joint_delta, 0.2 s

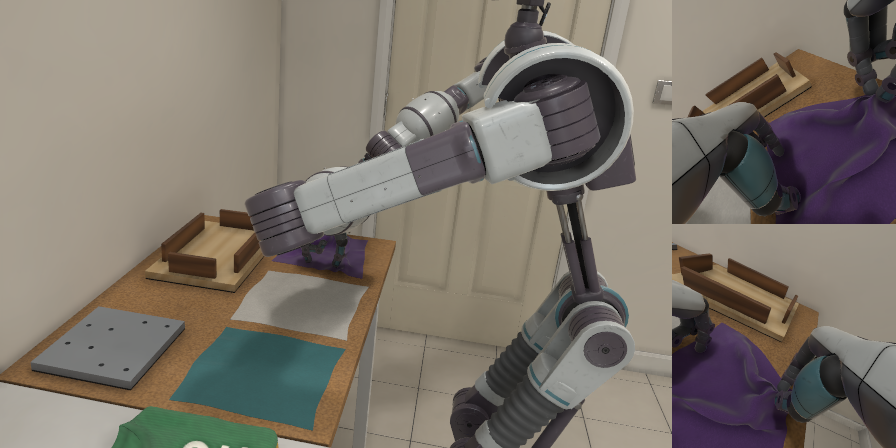R joints 74 87 -90 128 30 -37 74, 505 -370 56, 0 17 -99, 100 -2 0, 0, tips 22 49 152, 25 69 154, 9 55 79. L joints 86 12 -104 113 24 -88 105, 504 -194 20, -1 -7 -100, -100 8 0, 33, tips 21 -21 153, 21 -96 155, 9 -54 93. Torso joints 503. Base. Camera 209 1259 697, 17 -92 -36, -98 -20 6

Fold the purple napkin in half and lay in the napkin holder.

R501500500500501500499500t500503499i501495498m500500500 L499500501497506503497497t501494499i501507499m500500499 B500500500
